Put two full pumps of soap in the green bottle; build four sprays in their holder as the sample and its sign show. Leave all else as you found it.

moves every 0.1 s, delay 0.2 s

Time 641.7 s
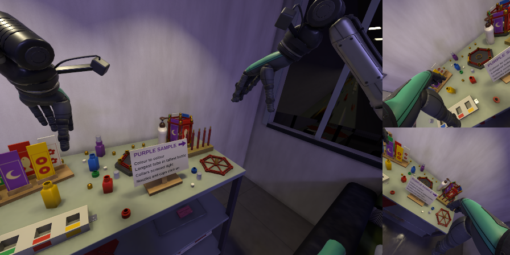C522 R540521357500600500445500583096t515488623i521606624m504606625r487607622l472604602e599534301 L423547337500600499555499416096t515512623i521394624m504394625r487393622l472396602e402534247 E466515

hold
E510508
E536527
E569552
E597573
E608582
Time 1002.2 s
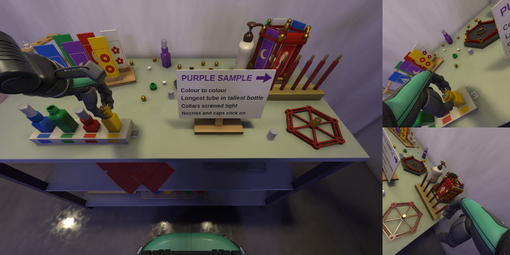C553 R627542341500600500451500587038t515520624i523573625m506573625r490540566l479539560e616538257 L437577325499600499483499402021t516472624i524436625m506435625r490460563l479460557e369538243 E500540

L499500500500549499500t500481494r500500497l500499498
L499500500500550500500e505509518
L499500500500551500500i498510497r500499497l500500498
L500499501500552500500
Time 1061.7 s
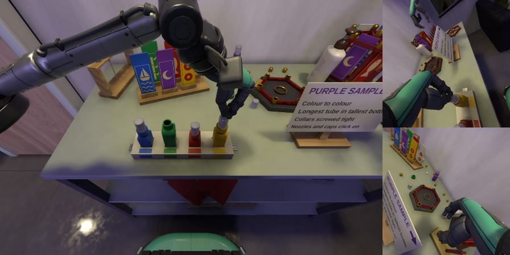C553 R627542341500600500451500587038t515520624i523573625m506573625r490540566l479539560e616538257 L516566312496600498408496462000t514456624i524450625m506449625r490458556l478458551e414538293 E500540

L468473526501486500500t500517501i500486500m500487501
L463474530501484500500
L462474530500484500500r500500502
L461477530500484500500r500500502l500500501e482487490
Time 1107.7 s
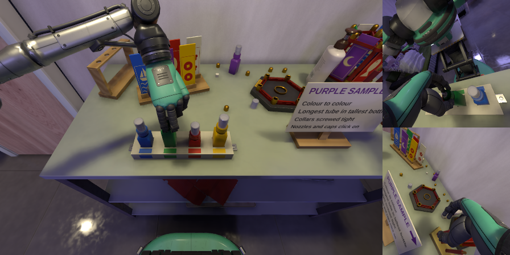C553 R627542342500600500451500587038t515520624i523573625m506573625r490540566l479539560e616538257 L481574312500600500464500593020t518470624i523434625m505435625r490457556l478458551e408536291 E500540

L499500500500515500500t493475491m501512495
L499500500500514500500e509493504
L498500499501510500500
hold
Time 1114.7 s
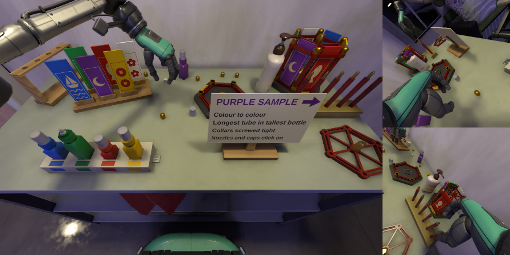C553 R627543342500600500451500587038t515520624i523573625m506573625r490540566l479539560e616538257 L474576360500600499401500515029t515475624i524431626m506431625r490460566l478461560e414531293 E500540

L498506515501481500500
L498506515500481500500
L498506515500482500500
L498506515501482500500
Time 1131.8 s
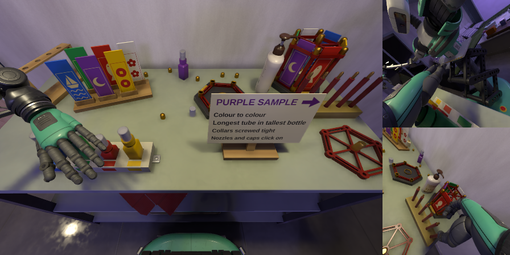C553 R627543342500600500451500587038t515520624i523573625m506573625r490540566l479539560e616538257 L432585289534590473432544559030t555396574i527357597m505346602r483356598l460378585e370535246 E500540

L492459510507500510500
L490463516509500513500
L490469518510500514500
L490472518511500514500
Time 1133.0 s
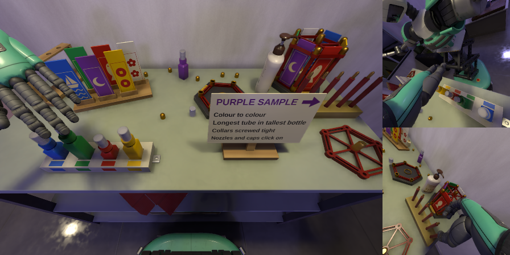C553 R627543342500600500451500587038t515520624i523573625m506573625r490540566l479539560e616538257 L423556303501600499424501565030t555396574i527357597m505346602r483356598l460378585e372527250 E500540

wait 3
Lt503502501i500501502m500501500
Lt519519511i499509510m500507506r500508508l500501502
Lt522548530i499518517m501519515r502547523l502518514
L500500500t501576544i498527521m501534520r505590505l511561515
Lt457591541i498527518m502536517r507591466l517580485
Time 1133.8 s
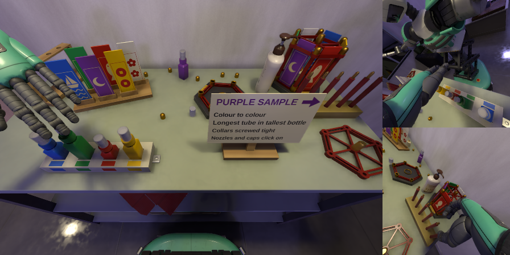C553 R627543342500600500451500587038t515520624i523573625m506573625r490540566l479539560e616538257 L423556303501600499424501565038t572413585i526365606m505354609r483369609l460381590e372527250 E500540

Lt440574522i498520511m501528508r506557449l514561462
Lt457545505i499511506l510525463
Lm500506501l505503483
Lt491507498r500500494l502500494
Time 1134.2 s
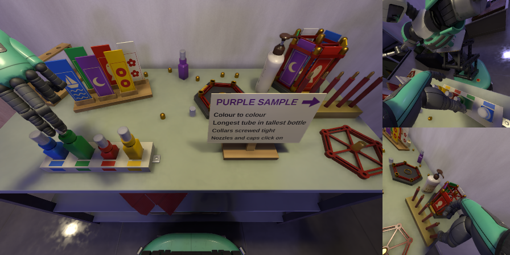C553 R627543342500600500451500587038t515520624i523573625m506573625r490540566l479539560e616538257 L423556303501600499424501565096t524506625i524392623m506392625r490460572l477461567e372527250 E500540

L500501499501497500500t493493500i500506501m500506500l501499496
L500503499501493500500t495486501i500510501m500511500
L500505500500489500500i500511500m500511500
L499506500500486500500t500488500m500512500
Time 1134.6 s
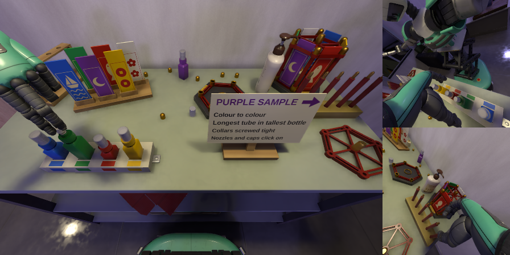C553 R627543342500600500451500587038t515520624i523573625m506573625r490540566l479539560e616538257 L423556303501600500421501561089t515504624i523401626m506399625r490460566l478461560e371527249 E500540

L499506499500484500500t500488500i501508499m500512500
L500506499500484500500t500486500i500511500m500512500
L500506499500484500500t500487500i500513500m500512500
L500507499501483500500t500496500i500512500m500511500
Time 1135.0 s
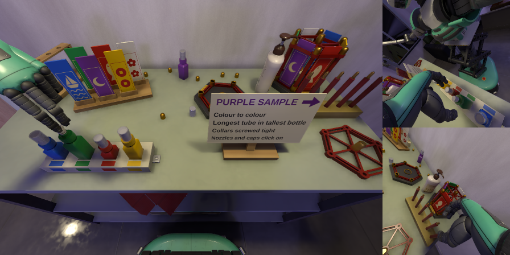C553 R627543342500600500451500587038t515520624i523573625m506573625r490540566l479539560e616538257 L423559303500600500409500542060t515489624i524413625m506414625r490460566l478461560e369529243 E500540

L499507500501483500500t500498500i500505500m500505500
L499506500500483500500t500498500i500505500m500504500
L500506499500484500500m500502500
L500507499500485500500m500503500l501500499
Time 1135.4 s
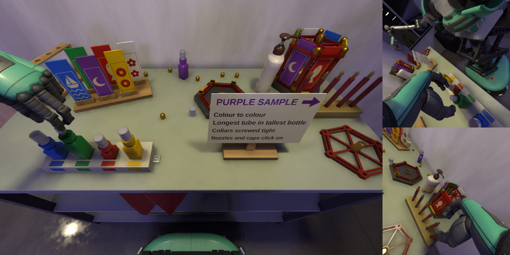C553 R627543342500600500451500587038t515520624i523573625m506573625r490540566l479539560e616538257 L423562303500600500402500518045t515483625i524423625m506424625r490460566l478461560e368530236 E500540

L500508499501488500500m500501500
L500510500501491500500
L500513500500495500500
L500517500
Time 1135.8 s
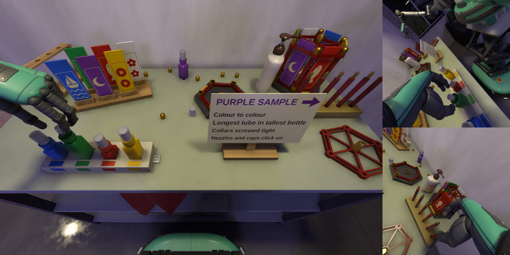C553 R627543342500600500451500587038t515520624i523573625m506573625r490540566l479539560e616538257 L423566302500600501400500500040t515481625i523426625m506426625r490460566l479461559e367531230 E500540

L499518500
L499517500
L500512499
hold
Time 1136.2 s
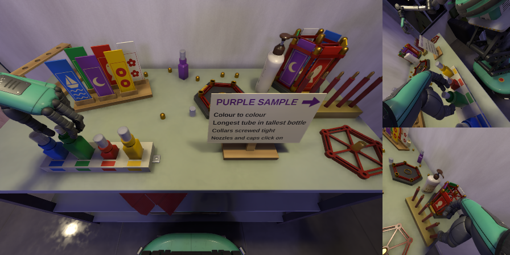C553 R627543342500600500451500587038t515520624i523573625m506573625r490540566l479539560e616538257 L422573302500600500400500498040t515481625i523426625m506426625r490460566l479461559e367531229 E500540

L500501500
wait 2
Lt500495500i500505500m500505500
L501499501500500499500
Lt500495500i500505500m500505500
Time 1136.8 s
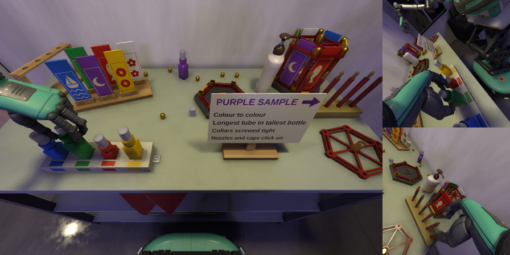C553 R627543342500600500451500587038t515520624i523573625m506573625r490540566l479539560e616538257 L423575302500600500400500498040t515481625i523426625m506426625r490460566l479461559e367531229 E500540

Lt500495500i500505500m500505500
Lt500496500i500505500m500505500
Lt500495500i500505500m500505500
Lt499500500i500501500m500505500
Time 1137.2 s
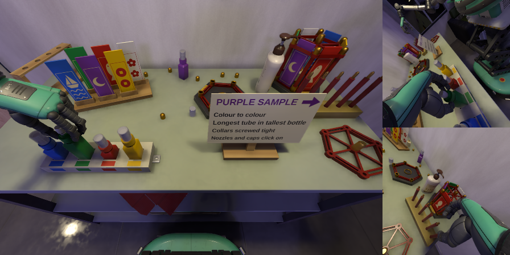C553 R627543342500600500451500587038t515520624i523573625m506573625r490540566l479539560e616538257 L423575303500600500400500498027t515475625i524433625m506433625r490460566l479461559e367531229 E500540

Lm500505500
Lt500492498i500504499m500503499
L500500499500506500500t502481495i499509498m500506497r500500497l500500498
L500500499500515500500t502482495i499507498m500505497
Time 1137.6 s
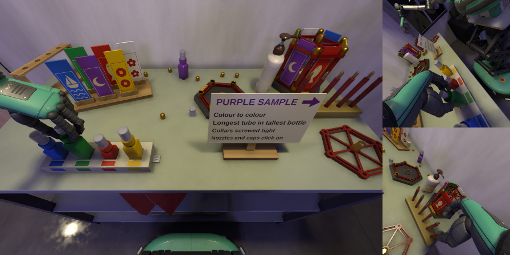C553 R627543342500600500451500587038t515520624i523573625m506573625r490540566l479539560e616538257 L423575303500600500400500498025t515476625i524434626m506437626r490460566l479461559e367531229 E500540

L500500500500520500500t501484496i499507498r500500497l501500497
L501500500500521501500t500483495i499509497m500507497r500500497
L501500500500521501500t499480494i499511497m500508497r500500497l501500498
L500500499500521500500t497478492i498512496m500509496r500500497l500500498
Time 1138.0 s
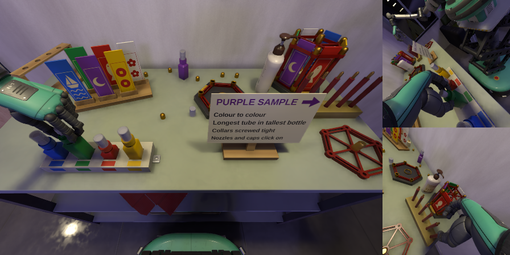C553 R627543342500600500451500587038t515520624i523573625m506573625r490540566l479539560e616538257 L423575303501600500402501520021t518472624i524435625m506437625r490460563l479461557e368531236 E500540

L500500499500521500500t496475491i498514496r500500497l500500498
L500500498500522501500t494474491m500509496l500500498
L500499499500495500500t491474491i498515495r500499497l500499498
Lt489475491i498516495l500499498
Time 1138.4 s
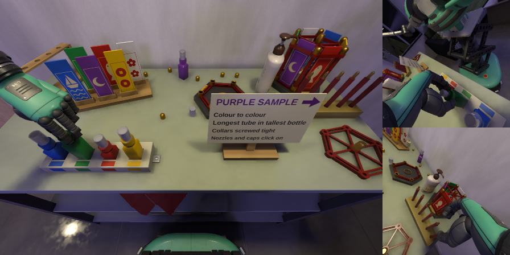C553 R627543342500600500451500587038t515520624i523573625m506573625r490540566l479539560e616538257 L423575303501600501412500548019t523471624i523434626m506439624r491460559l479461554e369531244 E500540

Lt489475491
hold
L500500499i499515495r499499499l500499499
hold
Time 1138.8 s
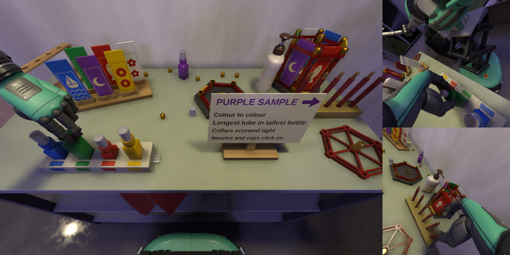C553 R627543342500600500451500587038t515520624i523573625m506573625r490540566l479539560e616538257 L423575303501600501409500541020t521471624i523435626m506438625r491459557l479460552e369531241 E500540

L500500498500506500500t490475490r499498499
L500500498500512500500
L500500498500515500500
L500500498500516501500t488474490
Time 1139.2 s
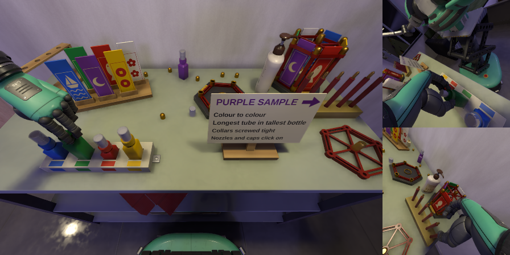C553 R627543342500600500451500587038t515520624i523573625m506573625r490540566l479539560e616538257 L423575303501600501411500545020t521471624i524435625m506439625r490458556l478459551e369531242 E500540

L500500498500511501500
hold
hold
L500499498t496485495i499509497m500504498
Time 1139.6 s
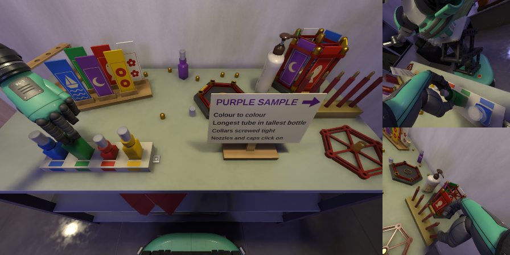C553 R627543342500600500451500587038t515520624i523573625m506573625r490540566l479539560e616538257 L423575303501600501419500559019t516471624i524435625m506440624r490458556l478459551e370532246 E500540

Lt499497500i500502500m500501500
L500498498t500501500i500499500m500499500
Lt500501500i500499500m500498500
L500498498500501500500t500501500i500498500m500497500
L500496499t500502500i500498500m500496500
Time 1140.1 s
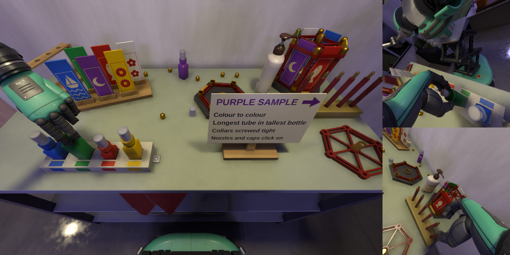C553 R627543342500600500451500587038t515520624i523573625m506573625r490540566l479539560e616538257 L423574303501600501420500560023t516474625i524433626m506439624r490458556l478459551e370532246 E500540

L500486500t499507500i500493500m500489501r500501502l500501501
L500475500r500501504l501503503
L500467500t499504500i499496500r501503505l500502505
L502465501r500501506
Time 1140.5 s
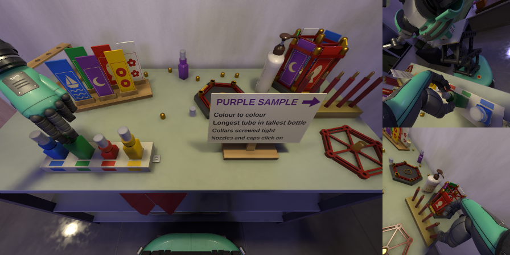C553 R627543342500600500451500587038t515520624i523573625m506573625r490540566l479539560e616538257 L423569303501600501420500560036t515479625i524427626m506429625r490459558l478460552e370531246 E500540

L512473507m500499500l500500502
L525485515499501500500r500499503l501500502e510492526
L536500522r500500502
L542512525500501500500r500500502l501500502
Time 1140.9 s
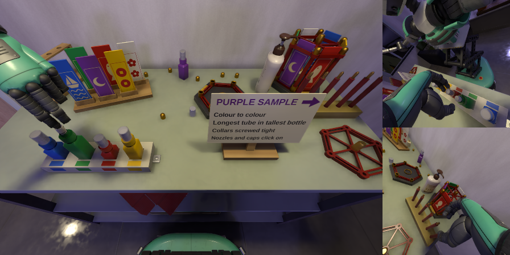C552 R627543342500600500451500587038t515520624i523573625m506573625r490540566l479539560e616538257 L428558306501600500421500561039t515480625i523426626m506427625r490460564l478461556e373528253 E500540

L544519525500501500500r500500502l500500502
L544520526500501500500
L544520526500501500500e527502536
L545520526501501500500e530502535
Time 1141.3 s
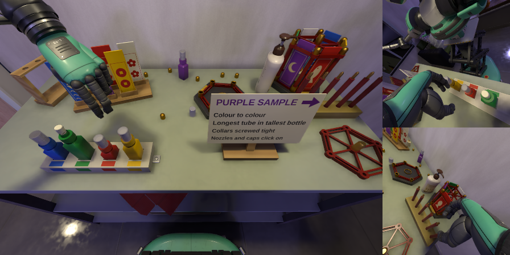C552 R627543342500600500451500587038t515520624i523573625m506573625r490540566l479539560e616538257 L447564316500600499422500562039t515480625i523426626m506427625r490460566l479461559e382529269 E500540

L545520526501501500500e532504532
L544520526e535505530
L544519526501501499500e539506530
L544520525501502499500e542507528
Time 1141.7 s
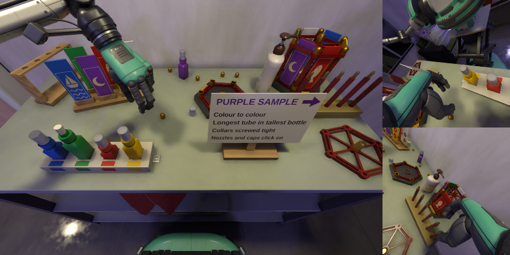C553 R627543342500600500451500587038t515520624i523573625m506573625r490540566l479539560e616538257 L463571326500600499422500563039t515480625i523426626m506427625r490460566l478461559e392530280 E500540

L544521526e545508525
L544520527501501500500e549507521
L544519525e554507519
L541519523501501500500e555508514
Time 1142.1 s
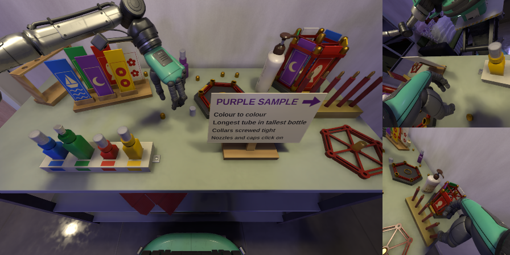C553 R627543342500600500451500587038t515520624i523573625m506573625r490540566l479539560e616538257 L485580338500600499424501565039t515480625i523426626m506427625r490460566l478461559e416533294 E500540

L529521517e542509508
L515521509
L505513504
hold
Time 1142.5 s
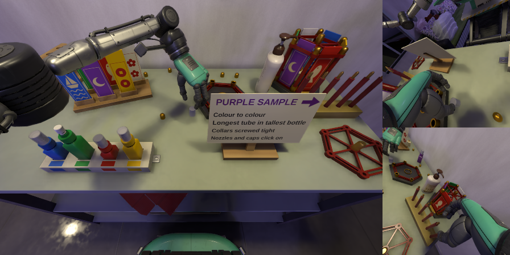C553 R627543342500600500451500587038t515520624i523573625m506573625r490540566l479539560e616538257 L497589345500600499425500566039t515480625i523426626m506427625r490460566l478461559e434536298 E500540

L499500500500500500500
hold
hold
L500511503t500497500i500504500m500503500
